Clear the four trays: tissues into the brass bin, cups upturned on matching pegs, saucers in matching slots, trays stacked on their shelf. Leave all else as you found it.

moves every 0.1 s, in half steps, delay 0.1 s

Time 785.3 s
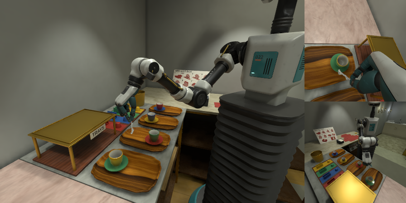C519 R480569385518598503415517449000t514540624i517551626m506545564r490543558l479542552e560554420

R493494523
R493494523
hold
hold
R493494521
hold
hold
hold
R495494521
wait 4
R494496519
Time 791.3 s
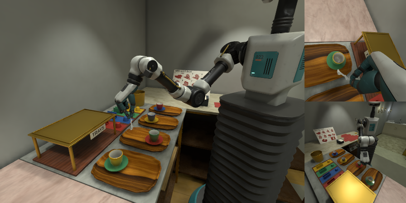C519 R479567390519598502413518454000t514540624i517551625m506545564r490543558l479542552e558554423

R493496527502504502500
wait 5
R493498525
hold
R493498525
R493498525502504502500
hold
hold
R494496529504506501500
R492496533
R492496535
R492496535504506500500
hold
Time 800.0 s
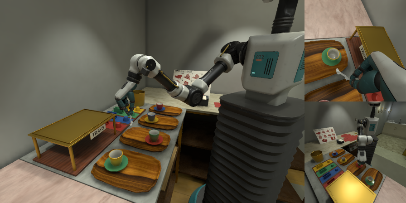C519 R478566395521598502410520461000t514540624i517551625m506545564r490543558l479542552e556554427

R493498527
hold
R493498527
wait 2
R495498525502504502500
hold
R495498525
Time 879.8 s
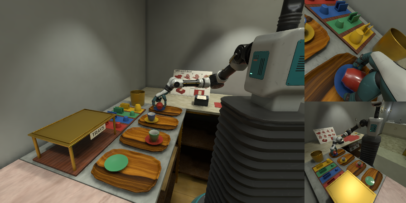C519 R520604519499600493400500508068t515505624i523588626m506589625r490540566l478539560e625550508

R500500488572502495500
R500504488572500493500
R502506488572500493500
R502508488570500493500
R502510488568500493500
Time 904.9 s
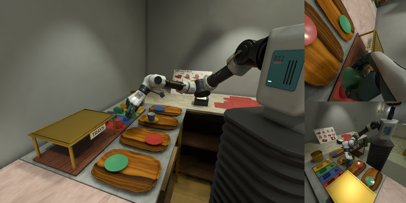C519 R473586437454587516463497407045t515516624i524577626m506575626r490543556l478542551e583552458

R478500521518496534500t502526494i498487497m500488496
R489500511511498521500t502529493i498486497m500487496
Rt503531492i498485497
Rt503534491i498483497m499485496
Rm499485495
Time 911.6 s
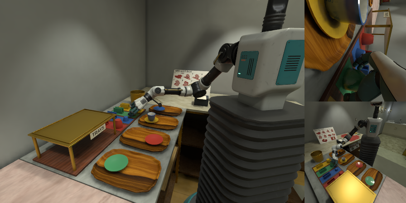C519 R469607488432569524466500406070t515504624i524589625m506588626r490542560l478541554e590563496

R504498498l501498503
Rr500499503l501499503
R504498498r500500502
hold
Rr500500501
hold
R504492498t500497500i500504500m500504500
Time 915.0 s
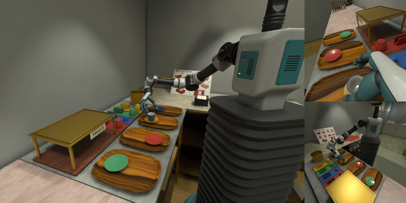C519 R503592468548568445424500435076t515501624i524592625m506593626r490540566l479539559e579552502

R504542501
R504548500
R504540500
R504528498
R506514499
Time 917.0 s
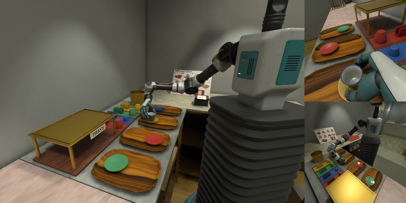C519 R503604469548568445424500435053t515513625i524580626m506581626r490540566l479539559e576557496

Rt500497500i500494500m500499500
Rt501513498i499493499m500492497r500501499
Rt502530493i498486497m500484495r500500497l501501498
Rt504543485i498481495m499480493r500500497
Rt504541486r500500497l501500497
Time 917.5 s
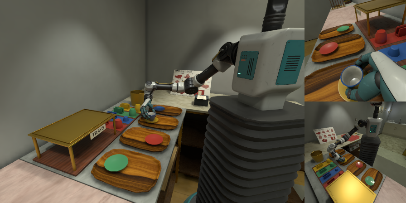C519 R503604469548568445424500435044t515516624i524575625m506575625r490540564l479539558e576557496

Rt505542486i498479495m499478493r500500497l500500498
R506494497504502503500t504538487i498479495m500479493r500500497l500500498
R506486497513502510500t503534490i498482496m500481494r500500497l500500498
R508480497525500521500t503527493i498486497m500484496r500501497l500501498
R507478495538500531500t502522495i498488498m500487497l500501498
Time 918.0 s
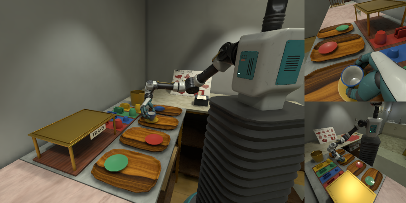C519 R503603469544573448424500435043t515517624i524575625m506575625r490540559l479539554e579556497

R509482493545502539500t502517497i499491499m500489498r500501498l500501498
R509488493550502544500t501516498i499492499m500490498r500501498l500501498
R511496491554500546500t501516497
R511500489554500546500t501520496i499491498m500489497r500501499l500501499
R511502489554500546500t502525495i499489498m500487496r499502499
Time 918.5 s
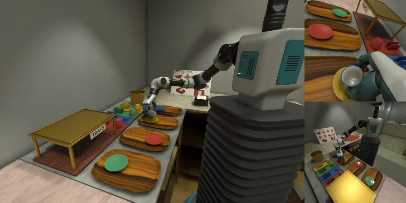C519 R503601468513598485424500435044t515516624i524575626m506575626r490542556l478541551e593552507

R511502491554500546500t502530493i499486497m499485495
R509504491554500546500t503532492i498485497m499484495
R509508491554500546500
R509514491552500542500
R509520491545500537500t502530492i499486497
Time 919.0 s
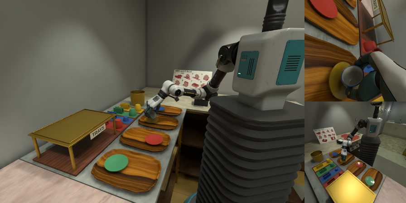C519 R503602468474592529424499435043t515517624i524575625m506575626r490543556l478542551e608568493

R507524493538500528500t502528493m500485495
R505520495527500521500t502526494i499487498m500486496
R503512496516500512500t502525495i498488498
R503508496507500505500t501524495m500487496
Rt501522496i499489498m500488497
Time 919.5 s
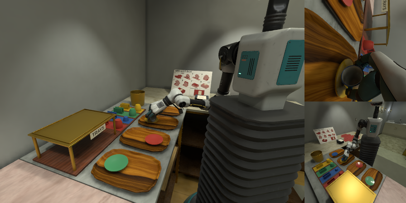C519 R503605468458576549424500435043t515516624i524575626m506575626r490543556l478542551e620580470

Ri499490498
Rt502521496
Rt501517497i499492499m499491498
Rt500507499i500497499m500496499
R504504498t500499500i500501500m500501500
Rt500497500i500503500m500503500
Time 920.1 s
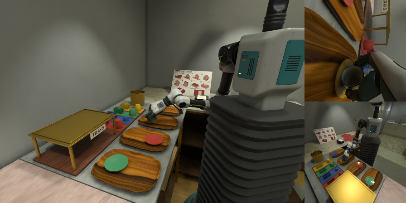C519 R503605468458576550424500435045t514515624i524575625m506576626r490543556l478542551e620580469

Rt500496500i500505500m500505500
Rt501488500i500513500m500514499r500499502l500500502
R501500496t501491500i500510500m500511499r500498506l501498505
Rt500495500m500506500r500499504l500499503
Rr501497504l501498505
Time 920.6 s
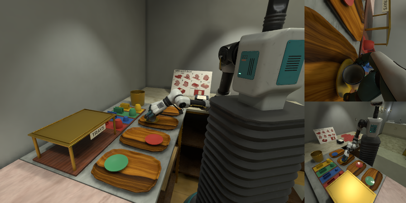C519 R503605468458576550424500435069t515505624i524588626m506589625r490541560l478540554e620580469

Rt500501500m500499500r501498504
R503502494
Rr500500502l500500502
Rr499500502
hold
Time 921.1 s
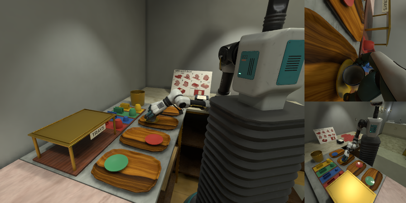C519 R503605468458576550424500435068t515505624i524588625m506588625r490539565l478539559e620580468

Rr500501501
hold
R501500496498500498500
R502498498491500493500
R500496500480500482500
R498494502466498472500
R494492503455498463500
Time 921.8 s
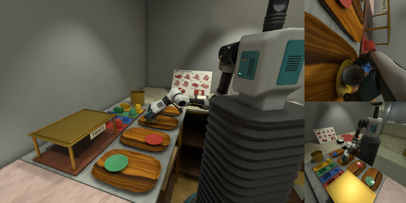C519 R503605468462581544423500436068t515505624i524588625m506588625r490540566l478539559e618579473

R495492505450500458500
R497492506448500454500
R499494506446500454500
R497496506446500454500
R497498506446500454500
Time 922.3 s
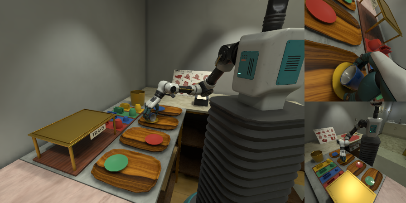C519 R503604468496600506424500435068t515505624i524588625m506588625r490540566l478539559e602560501

R497500506444500455500
R497502506444500455500
R499502504446500456500
R500504500449500460500
R502504500455500465500
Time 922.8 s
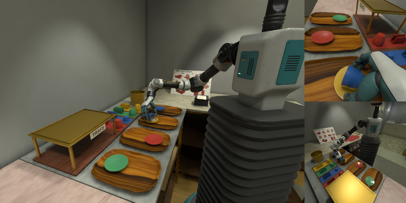C519 R502604469534586461424501435068t515505624i524588625m506588625r490540566l478539559e585555502

R504502498468500474500
R506500497482500484500
R508500497491500493500
hold
hold
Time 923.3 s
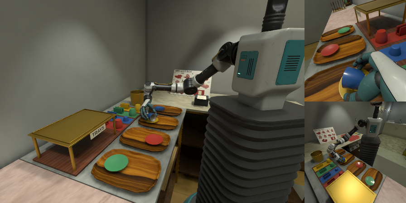C519 R503604468550564442424499435068t515505624i524588625m506588625r490540566l478539559e575557494

hold
R504498500502502500500
Rt500503500i500497500m500496500
Rt500512500i500488500m500488500
R506500499m500488500
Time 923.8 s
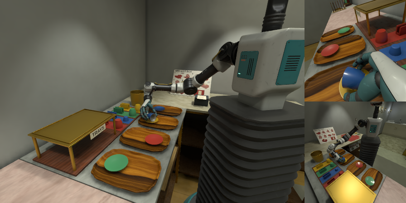C519 R503604468550564441424500435064t515507624i524586625m506586625r490540566l478539559e575557494

Rt500511500i500489500m500490500
Rt500498500i499500500m500498500
Rt501511498i499494499m500495498r500500499l501500499
Rt502528494i498487498m500488496r500500497l501500497
Rt503542486i498479495m499481493
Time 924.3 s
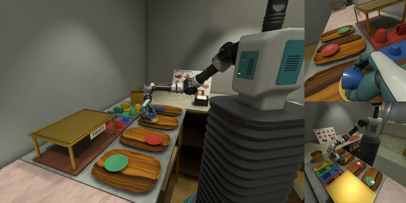C519 R503605468550564441424500435046t515515624i524577625m506576625r490540565l479539559e574557494

Rr500500497l501500497
Rt504542486i498476494m499478493r500500497
Rt504541486r500500497l500500498
Rt504538488i498478495m500480494r500500497l500500498
Rt503533490i498482496m500484495r500500497l500500498
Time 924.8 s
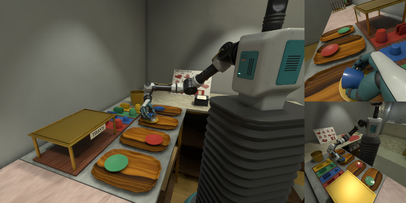C519 R503605468550564441424500435044t515517624i524576625m506575625r491540560l479539555e574557494

Rt502527493i498485497m500487496l500501498
R506498499t502522496i499488498m500490497r499501498l500501498
R506498501t501519497i499489499m500491498
Rt501518497i499490498m500492498r500501499l500501499
Rr500502499
Rt502524495i499488498m500489497l500501499
Rt503532492i498484497m500485496
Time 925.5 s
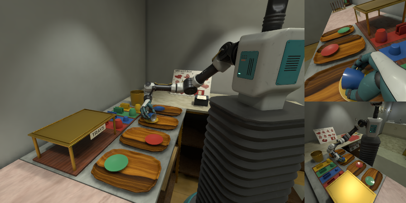C519 R503605469550564441424500435045t515515624i524576625m506575625r490542556l478541551e574557494

R506494497t504538489i498481496m500483494
R504486498i498480495m499482494r500501500
R504472500502500502500t504537489
R502454500505500505500t503534490i498482496m499484495
R494448499510498513500t503531492i498484497m500486496
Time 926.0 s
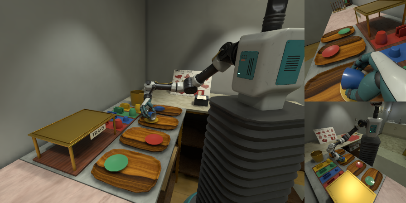C519 R503601469550565442424500435044t515516624i524575625m506574625r490543556l478542551e575556495

R479454495517494526500t503528493i498485497m500487496
R465466492527490539500t502526495i498486498m500488497
R457476491535486550500t502524495i498487498m500489497
R452484490537486554500t502522496i499488498m500490497
R452488490539486556500t502521496
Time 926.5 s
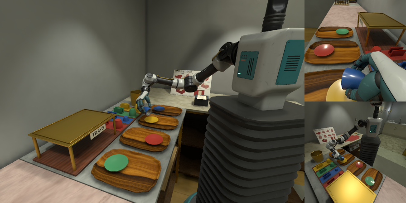C519 R493593468531587461431492428045t515515624i524576626m506575625r490543556l478542551e576554498

R452488490539486556500t502523496
R454490490539484558500t503527494i498486497m500488496
R454494490537484556500t503529493i498485497m500487496
R454498490539486556500t503530493
R454500490539486556500t503531492i498484497m500486496
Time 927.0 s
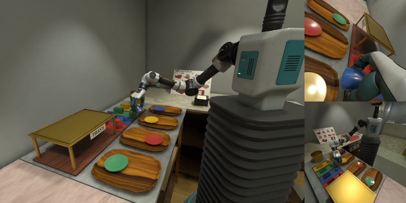C519 R479591467487599494447488416045t515515624i524575626m506574625r490543556l478542551e576559493

R455504492539486556500
R453506492539486556500
R453506492539486556500t503529493i498484497m499487496
R461512493534486548500t503528494i498485497
R473526495525490535500t503526494i498486497m500488496
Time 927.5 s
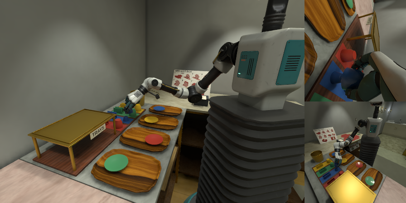C519 R464592466442579520462496407044t515516624i524576626m506575625r490543556l478542551e578568482

R485536496515494522500t502525495m500488497
R496544497t502524495i499487497m500489497
R502546498
R506546497
R506538497t502528494i498486498m500488497
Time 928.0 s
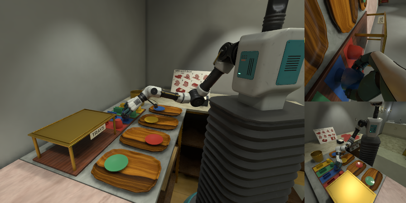C519 R460601466432569524466499406045t515515624i524576625m506575625r490543556l478542551e581572476

R504526498t502530493i498485497m500487496
R504516498i498484497
Rt502528493
Ri498485497
hold
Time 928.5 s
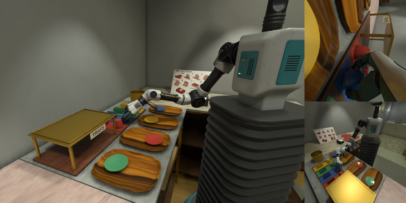C519 R460606466431569524466499406045t515516624i524576625m506575625r490543556l478542551e581573474

hold
Rt501517498i499491499m500492498
R503504496t500503500i500498500m500499500
Rt500498500i500502500m500502500
Rt500497500i500504500m500504500
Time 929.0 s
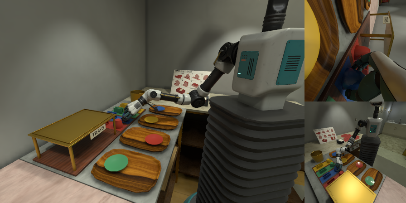C519 R460606466431569524466499406047t514514625i524576626m506575626r490543556l478542551e581573474

Rt501494500i500508500m500509500r500499501l500499501
Rt501489500i500511500m500512500r500500503
R504498498t501493500i500508500r500498506l500499504
Rt500498500r500499503
Rr500497504l501499506
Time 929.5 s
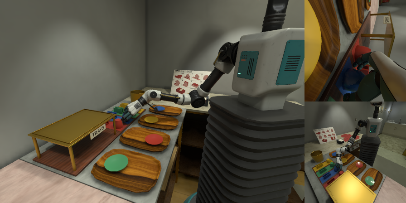C519 R460607466432569524466499406069t515504625i524588626m506588626r490541561l478540554e581574474

R506496497r500498503
Rr500499503l501499504
Rr500500502
hold
Rr500501501
hold
R504494498t500487500i500513500m500513500
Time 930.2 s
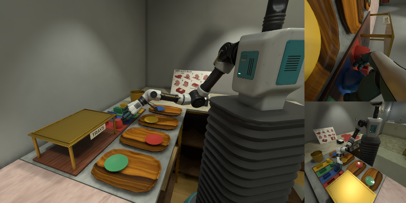C519 R461606466432569524466499406069t515505625i524588626m506589626r490540565l479539560e582574474

R504482498t500483498i500515499m500518499
R507464495m500514499
R513450490502498500500i500506499
R531450476500492498500
R557464457498486496500
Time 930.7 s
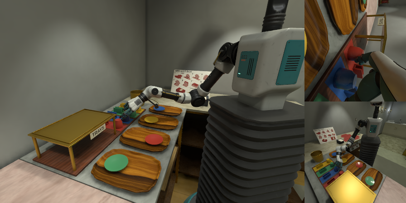C519 R462599465431569524467500406096t515488623i524605624m506606625r490540566l479539560e582573476

R579482442498482496500
R590492434498480496500
R594498430498478496500
R594502430495478495500
R592506428495478495500
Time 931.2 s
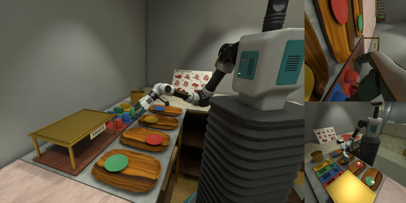C519 R482595450431571511483498401096t515488623i524606624m506606625r490540566l479539560e595575480

R592510428495478495500
R590512428497478494500
R588514432497478494500
R573512442498482496500
R553510457498486496500
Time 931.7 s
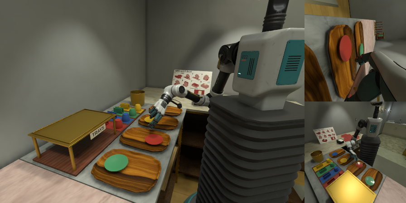C519 R505597433433574496501496400096t515488623i524606624m506606625r490540566l479539560e610578475

R531506474
hold
R503502494
hold
hold
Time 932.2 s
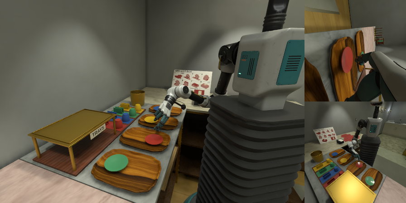C519 R510598429435575493505495400096t515488623i524606624m506606625r490540566l479539560e615580471

hold
hold
R503502494
R501504494
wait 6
B500500502
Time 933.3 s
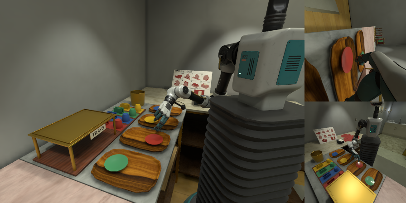C519 R509598429435575493505495400096t515488623i524606624m506606625r490540566l479539560e614580470

B500500514
B499500532
B499499546
B499498550
R503502490 B500498542
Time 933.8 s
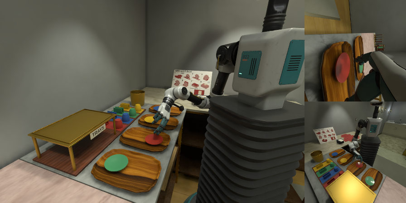C519 R508598418436575486516495401096t515488623i524606624m506606625r490540566l479539560e609580469

B501499526
hold
hold
hold
hold
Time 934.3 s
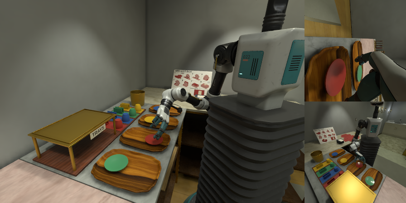C519 R507598410437575482522495403096t515488623i524606624m506606625r490540566l479539560e603581467

hold
hold
R503500496
hold
hold
hold
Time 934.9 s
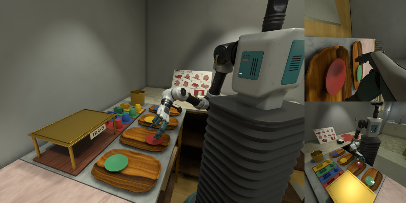C519 R507598410437575482522495403096t515488623i524606624m506606625r490540566l479539560e603580468

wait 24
R503524494
R503546494
R503554494
R503546496
R503530496
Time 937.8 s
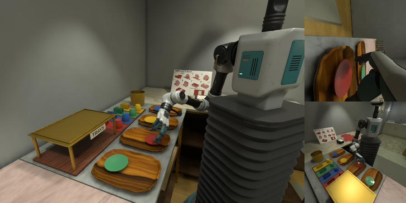C519 R507605410437575482522495403096t515488623i524606624m506606625r490540566l479539560e605581465

R503520496
hold
hold
hold
hold
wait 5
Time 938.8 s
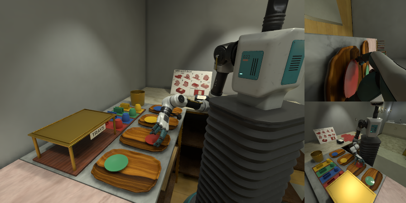C519 R507609410437575482522495403096t515488623i524606624m506606625r490540566l479539560e606581464

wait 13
R504502498t500506501i500496501m500496500
R504504498t500511501i500485501m500487500
Rt500510501i500486501m500487500
Rt500505501i500500501m500500501
Rt500511502i500497502m500502501r500500499l500500499
Rt501518502i499492502m500498500r500500497l500500497
